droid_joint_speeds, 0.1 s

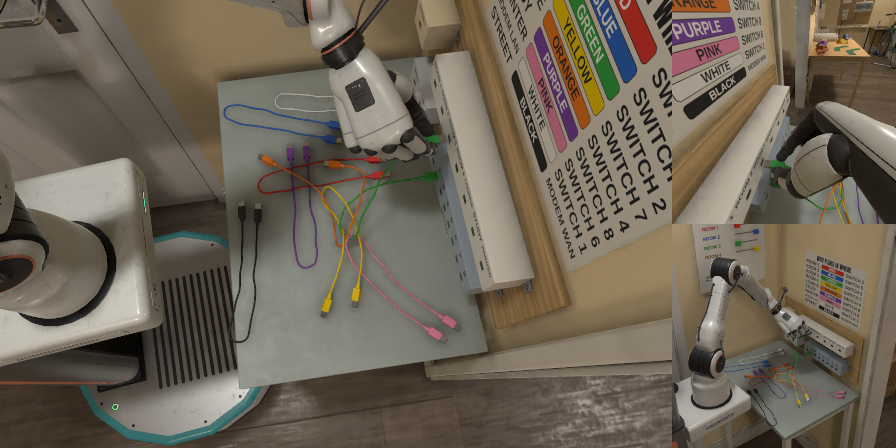R joints -25 25 107 139 -71 13, 679 64 245, 59 -8 -80, -14 -99 -1, 1, tips 22 49 176, 23 81 179, 9 63 92, -14 60 82, -31 59 74. Torso joints 556. Camera 451 -270 920, 7 32 -95, 97 -24 -1

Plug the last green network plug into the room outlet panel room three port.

[0.02, 0.02, -0.09, 0.16, -0.04, -0.04, 1.00, 0.000, 0.000, 0.000, 0.000, 0.000, 0.000, 0.000, 0.000, 0.000, 0.000, 0.000, 0.000, 0.000, 0.000, 0.000, 0.000]
